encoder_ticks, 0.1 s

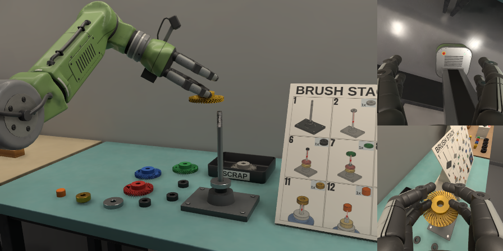R joints 13 -6 61 66 91 110 -72, 519 -511 273, 10 -86 -50, -99 -12 0, 10, tips 18 -14 144, 18 11 143, -18 22 146, -18 -22 146. L joints -4 -61 95 84 106 164 -160, 345 178 166, 0 0 -100, 0 -100 0, 126, tips 18 74 147, 18 -74 147, -18 -74 147, -18 74 147. Torso joints 740. Base. Camera -233 -551 360, 97 11 -23, 11 -99 -4
2201,1984,2746,2794,3078,3297,1229,10,18,-14,144,18,11,143,-18,22,146,-18,-22,146,2000,1359,3126,3007,3249,3917,223,126,18,74,147,18,-74,147,-18,-74,147,-18,74,147,740,0,0,2048

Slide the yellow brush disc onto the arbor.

2235,1991,2730,2791,3091,3272,1245,10,18,-14,143,18,11,142,-18,10,142,-18,-10,142,2001,1359,3126,3006,3249,3917,223,126,18,74,147,18,-74,147,-18,-74,147,-18,74,147,739,0,0,2048
